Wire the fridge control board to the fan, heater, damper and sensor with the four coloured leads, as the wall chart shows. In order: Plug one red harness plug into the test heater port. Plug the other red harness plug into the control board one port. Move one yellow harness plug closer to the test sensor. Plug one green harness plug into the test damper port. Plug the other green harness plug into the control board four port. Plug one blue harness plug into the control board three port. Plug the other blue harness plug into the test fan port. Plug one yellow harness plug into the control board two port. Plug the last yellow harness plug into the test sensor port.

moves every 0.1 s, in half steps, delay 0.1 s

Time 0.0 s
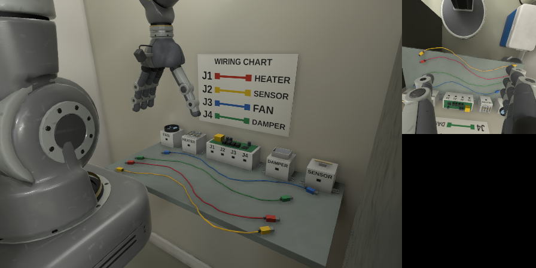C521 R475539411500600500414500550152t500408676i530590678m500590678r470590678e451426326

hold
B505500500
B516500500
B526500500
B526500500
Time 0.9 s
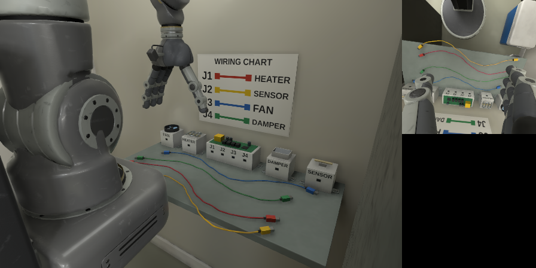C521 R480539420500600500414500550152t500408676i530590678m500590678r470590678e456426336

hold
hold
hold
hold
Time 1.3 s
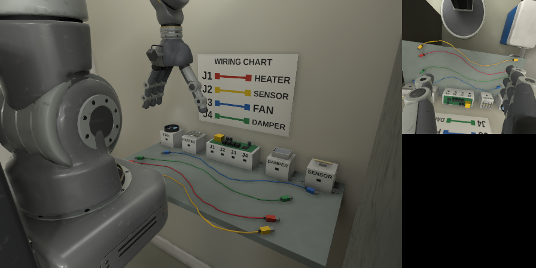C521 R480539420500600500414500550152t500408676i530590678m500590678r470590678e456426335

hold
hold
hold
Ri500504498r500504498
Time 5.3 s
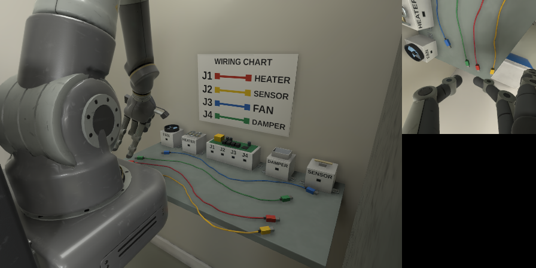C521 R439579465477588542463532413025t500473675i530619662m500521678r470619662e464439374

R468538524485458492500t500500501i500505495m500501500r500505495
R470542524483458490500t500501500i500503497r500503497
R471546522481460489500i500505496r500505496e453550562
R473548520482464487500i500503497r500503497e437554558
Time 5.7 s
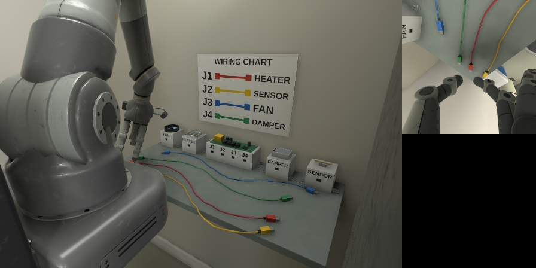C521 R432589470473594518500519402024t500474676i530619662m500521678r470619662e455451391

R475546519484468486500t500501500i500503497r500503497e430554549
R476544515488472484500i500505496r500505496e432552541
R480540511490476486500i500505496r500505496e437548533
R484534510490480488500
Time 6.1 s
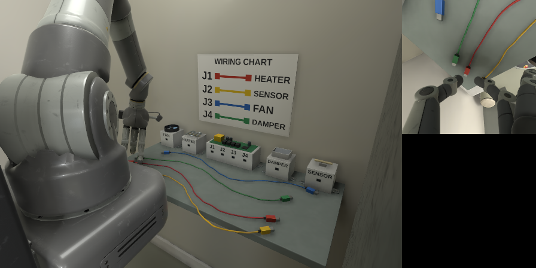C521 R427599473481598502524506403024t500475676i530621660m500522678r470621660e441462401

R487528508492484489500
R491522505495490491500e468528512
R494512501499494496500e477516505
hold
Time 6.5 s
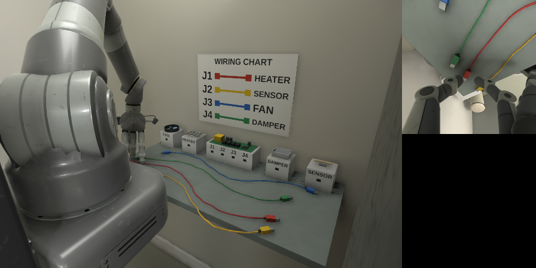C521 R425604474487599496532500405024t500475676i530624657m500522678r470624657e435468404

R502498500500500500500
hold
R500500500
R498510500
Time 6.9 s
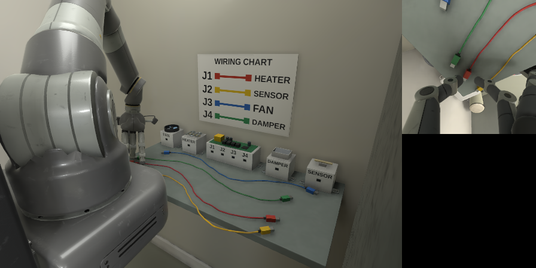C521 R425604474487599495533500406024t500475676i530624657m500522678r470624657e434469404

R500524502
R500530502
R500526502
R500520500
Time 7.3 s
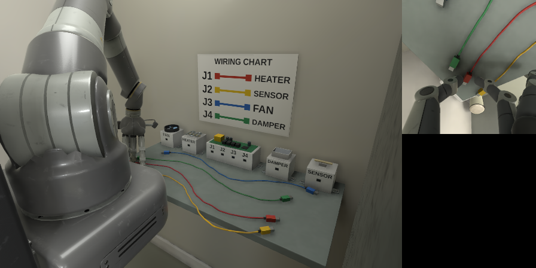C521 R425609475487599495533500406024t500475676i530624657m500522678r470624657e434472406

R500520498t500501500m500499500
R500514500t500505500m500496500
R500506500
Rm500496500
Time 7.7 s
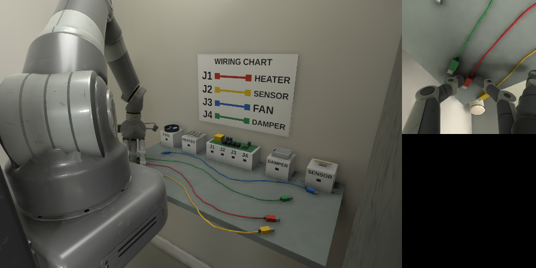C521 R425612475487599496533500406020t500477675i530624657m500520678r470624657e433474407

Rt500504500m500496500
Rt500505500m500496500
Rt500501500m500498500
Rt500511496i500498502m500483493r500498502
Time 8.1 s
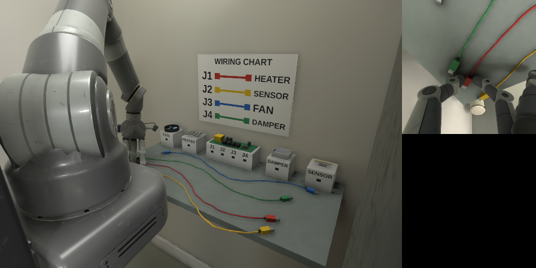C521 R425612475487599496533501405015t500479676i530624657m500518678r470624657e433474407

Rt500521491i500494505m500469484r500494505
Rt500527487i500492506m500462478r500492506
Ri500492506m500466480r500492506
R503490496498502500500t500527487i500492506m500465481r500492506
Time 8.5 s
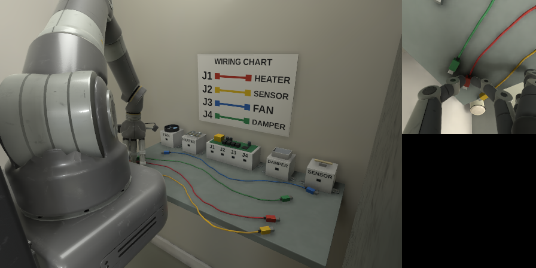C521 R425612475487599496533501405009t500481675i530618663m500513676r470618663e433474407

R504472499498504500500i500492505r500492505
R510454503500512500500i500492505r500492505
R520448505500526500500i500492505r500492505
R531452507500540500500i500492505r500492505
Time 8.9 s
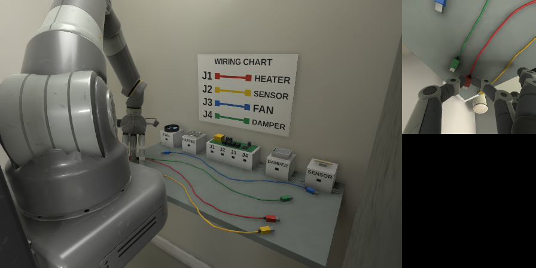C521 R427603475486599498522501402009t500481675i530608669m500514676r470608669e434469404

R541462510500550500500i500492505r500492505
R547472513500556500500i500492504r500492504
R549482513500560500500i500493503r500493503
R547492511500560500500
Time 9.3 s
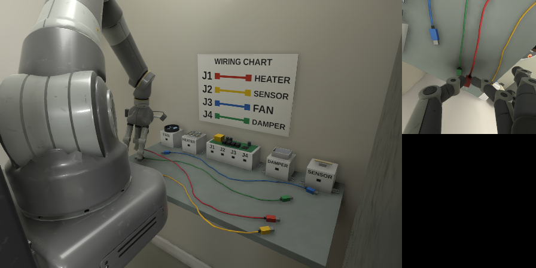C521 R436597478486599503486501401009t500481675i530599674m500514676r470599674e435465401

R547496511500560498500i500496502r500496502
R547498513500560498500e500500500
R547500513500560498500
R549500513500562498500
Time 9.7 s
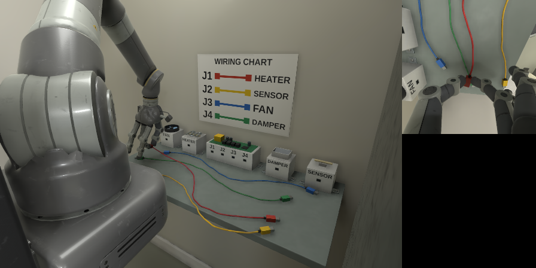C521 R446596480490599509442501418009t500481675i530595676m500514676r470595676e435464401

R546500515502560498500
R546500515500560498500
R547500513500560498500
R547500513500560498500
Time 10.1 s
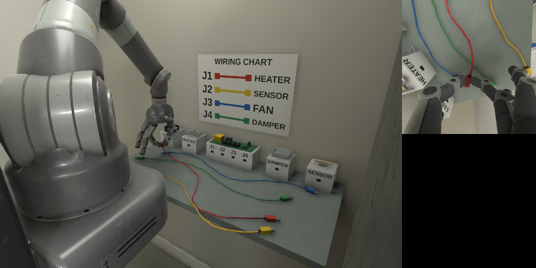C521 R458596484497599513409502459009t500481675i530594676m500514676r470594676e432467402

R547502513500562498500
R546506515500562498500
R546512515500560498500
R545516512500556498500
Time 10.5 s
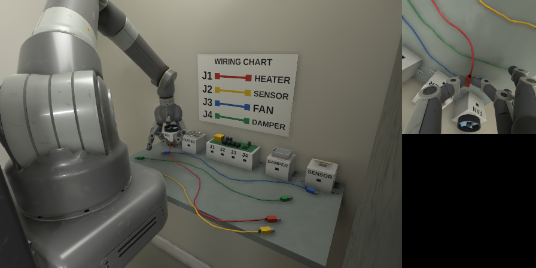C521 R467597486503599513400503500009t500481675i530594676m500514676r470594676e430471404

R538522514500550500500e503532521
R531524510500540500500
R523524505500528498500
R512516504502516498500
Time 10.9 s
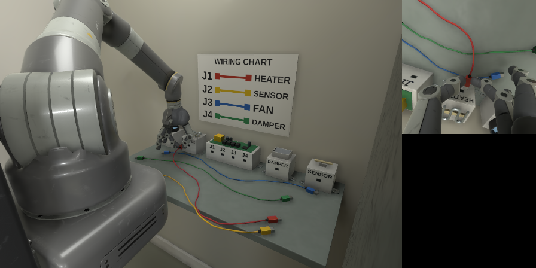C521 R476603489508599510407504536009t500481675i530594676m500514676r470594676e430480409

hold
R500500498500500500500
hold
hold
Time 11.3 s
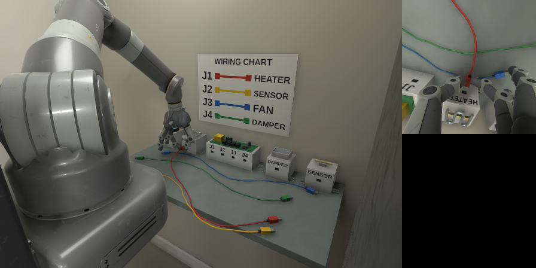C521 R476604489509599511408504539009t500481675i530594676m500514676r470594676e429481410

hold
R505498509499498496500
R508498515497496493500
R506500515499496496500
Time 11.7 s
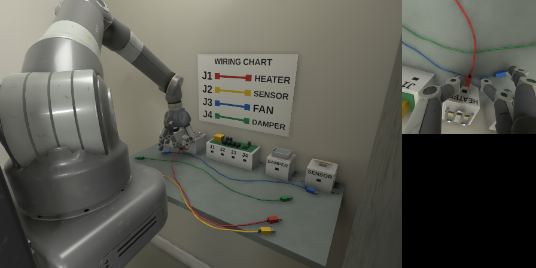C521 R477603490510599510407506538009t500481675i530594676m500514676r470594676e429481410

R507500509
R505500505
R505500505
R505500509
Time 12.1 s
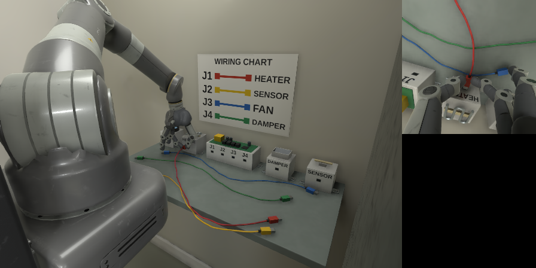C521 R478604492511599510407507536009t500481675i530594676m500514676r470594676e429484411

R507500509
R510500514
R511500520
R515500522
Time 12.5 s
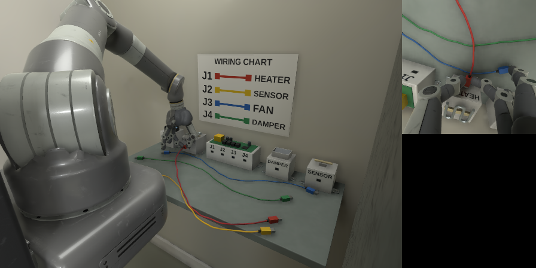C521 R479604494511599509407507536009t500481675i530594676m500514676r470594676e431485412

R516500527
R518502529t500525488m500464480
R518502529
hold
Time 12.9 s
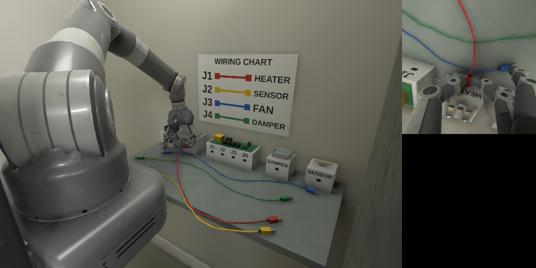C521 R480604495511599508407507536009t500482675i530594676m500514676r470594676e433488414

hold
R508498515
R501498506
R498500502
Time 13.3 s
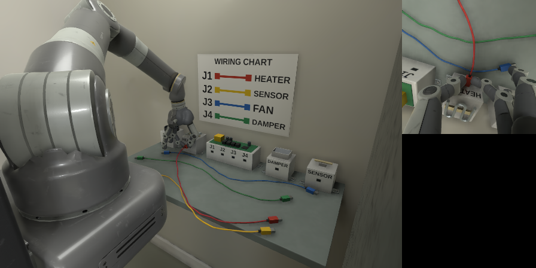C521 R480604495511599509407507537009t500482675i530594676m500514676r470594676e432487413

R498500500
R498500500
R500500500500500500500
hold
R498500500
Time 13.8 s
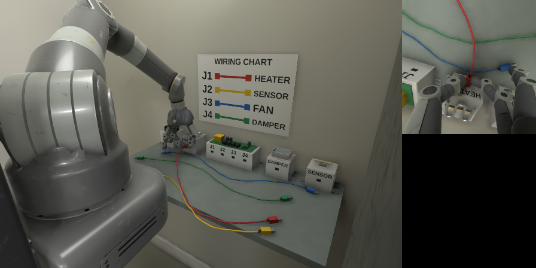C521 R480604495512599510407507537009t500482675i530594676m500514676r470594676e431486413

R500500500t500519492m500472486
Rt500507497m500490496
R502500500t500499500m500501500
Rt500498500m500502500
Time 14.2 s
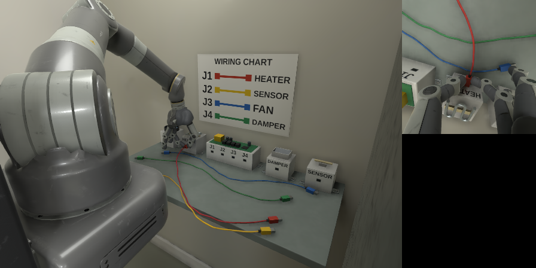C521 R480604495512599510407507537010t500481675i530594676m500514677r470594676e431486413

R500496498t500497500m500503500
R497480493t500497500m500502500
R496466485m500502500
R506460471500504500500t500499500i500507497m500503500r500507497
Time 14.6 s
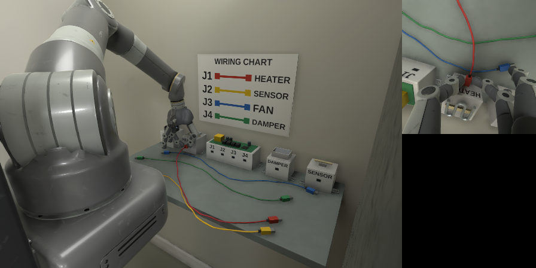C521 R480602494511599510407507537016t500478675i530594676m500517677r470594676e431485412

R521464454500508500500t500499500i500517491m500503500r500517491
R537466439500510502500i500517491m500503501r500517491
R550468420500514502500t500499501i500516490m500503501r500516490e515442468
R558478409500516502500i500514490r500514490e519444468
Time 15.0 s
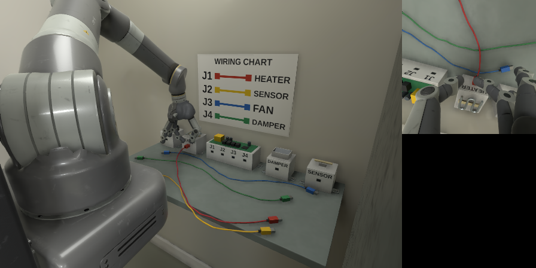C521 R485593482511599510410506542021t500477675i530610669m500521677r470610669e431471404

R560486404500516502500t500499500i500511491r500511491e518450470
R563494402500518500500t500499500i500509493r500509493e522456473
R563498402500518500500
R561500400500518502500i500505496r500505496
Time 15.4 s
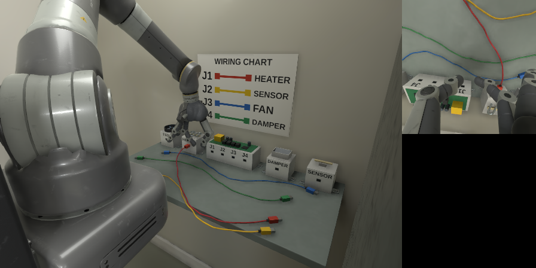C521 R497590463512599509415505553023t500476676i530621661m500522678r470621661e434463399

R561500400500518502500i500502498r500502498
R563500402500516502500i500501499r500501499
R563500402500516502500
R561500402500518500500i500503497r500503498
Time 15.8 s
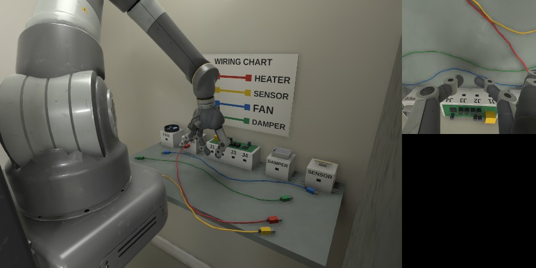C521 R512590438511599509424503564023t500475676i530623659m500522678r470623659e445453393

R561500402500518500500i500503497
R561498402500518502500r500502498
R563500402500518502500
R563502402500518500500e557484480
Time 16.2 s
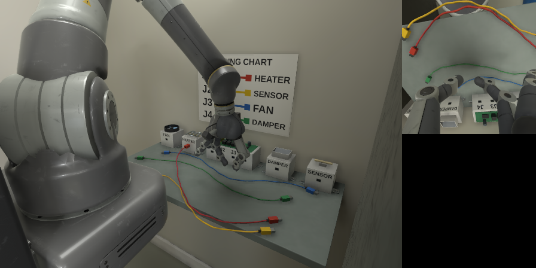C521 R525590416511599508433501574023t500475676i530622659m500522678r470625657e455449388

R561506402500518500500
R558518407500516500500
R553530415500514500500
R544542430500512500500
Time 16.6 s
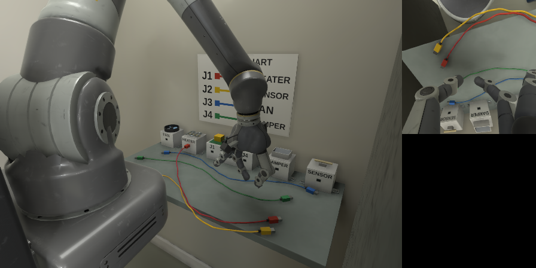C521 R537592397512599508442501582024t500475676i530622659m500522678r470625657e466447385

R537546443500510500500
R526540459500508500500
R516532474
R506516487500502500500
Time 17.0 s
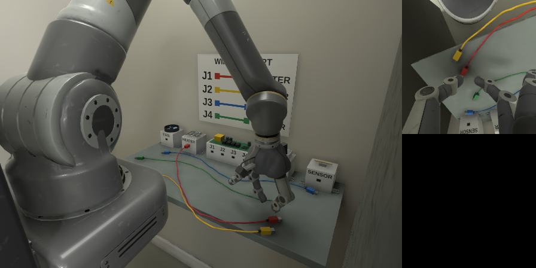C521 R545602383512599507449500586024t500475676i530622659m500522678r470625657e483453386

R501504496
hold
hold
R500514500
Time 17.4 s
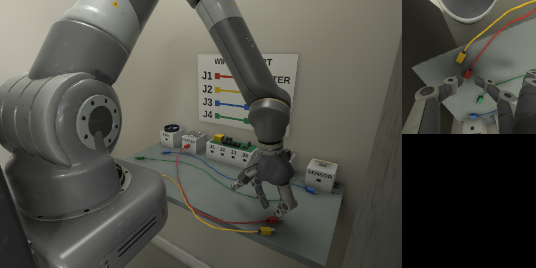C521 R545604382512599507450500586024t500475676i530622659m500522678r470625657e483453386

R500526500
R500528500
R500524500
R500520500
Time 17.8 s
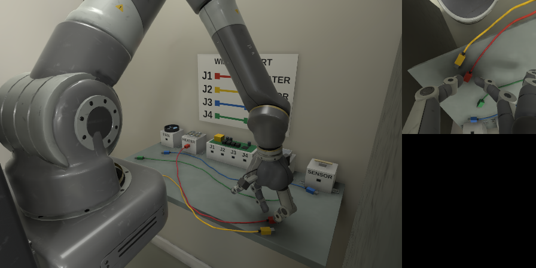C521 R545608382512599507450500586024t500475676i530622659m500522678r470625657e486455387

R500518500t500504500i500502498m500496500
R500512500t500505500m500495500
hold
Rt500505500i500503497m500495500
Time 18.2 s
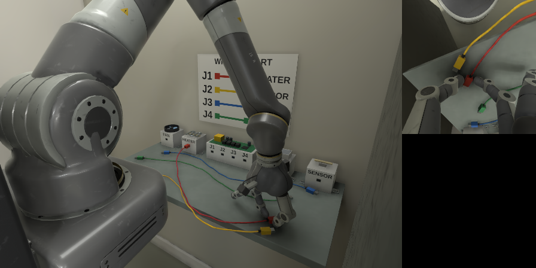C521 R546612382512599506450501587018t500478676i530621660m500519678r470625657e489458388

Rt500505500m500495500
R497504504502500500500t500501500m500499500
Rt500510496i500502499m500485493r500496503
Rt500520491i500498501m500471485r500493506
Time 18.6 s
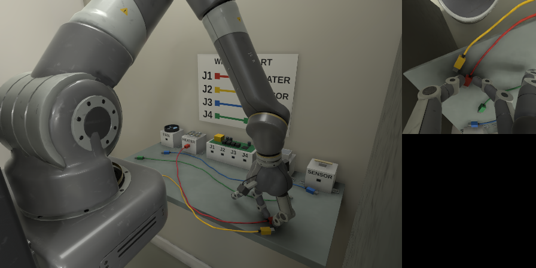C521 R546612382513599506450501587015t500479676i530621660m500517679r470625657e489457388

R498502502t500527487i500494505m500462478r500493506
R497486504i500492506m500465480r500492506
R497466508500498500500t500526487i500492506r500492506
R489452521500496500500i500492506m500465481r500492506
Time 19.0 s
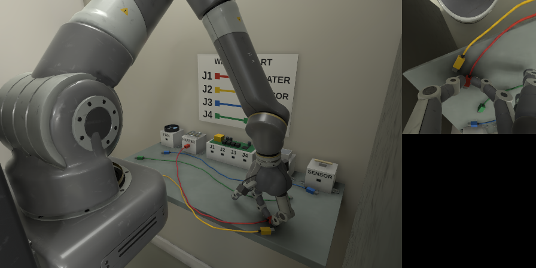C521 R545611382512599507450500586009t500481675i530617664m500513676r470618663e488457388

R478450539500492500500i500492505r500492505
R469454562500486500500i500492505r500492505
R459460585498482500500i500495503r500492505
R452472598498480500500i500494503r500492505
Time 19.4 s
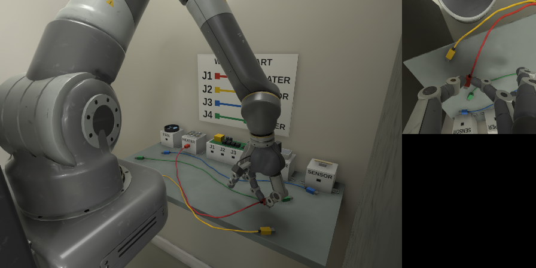C521 R541600391512599508444500583009t500481675i530606671m500514676r470608670e476451386

R446486605498478500500i500495503r500492505
R444496607500478500500
R446500609500476500500i500496502r500497501
R446502607500476500500
